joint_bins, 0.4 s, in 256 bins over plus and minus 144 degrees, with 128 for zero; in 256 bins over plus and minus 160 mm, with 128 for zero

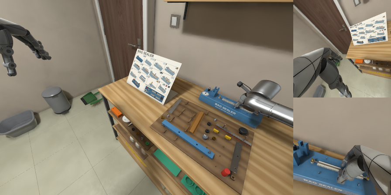R joints 37 74 -46 99 40 -67 99, 690 -527 75, 21 16 -96, 61 -79 0, 2, tips 17 37 122, 19 64 124, 7 46 79, -11 43 71. L joints 54 112 -19 131 102 -76 48, 472 399 414, 0 0 -100, -100 0 0, 104, tips 9 10 133, 25 -112 135, 6 -113 135, -11 -113 131. Torso joints 660. Base. Camera 139 5 569, 76 5 -65, 6 -100 0

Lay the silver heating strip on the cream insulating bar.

128 128 128 128 129 127 128 9 128 128 128 128 128 128 128 128 128 128 128 128 128 128 128 128 128 128 128 255 128 128 128 128 128 128 128 128 128 128 128 128 128 128 128 128
